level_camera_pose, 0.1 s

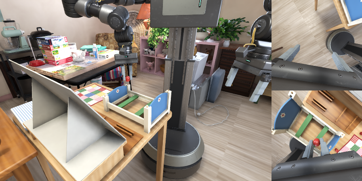R -51 294 719, 4 98 -20, -98 0 -17, 23. L 372 261 490, -17 99 -2, -14 0 99, 110. Base. Camera 491, -1 46 89, 100 3 0
R487573430504598480402500483023 L593565372483599498486500599110 B500500500

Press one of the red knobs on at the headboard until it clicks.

R502575427504598480402500482000
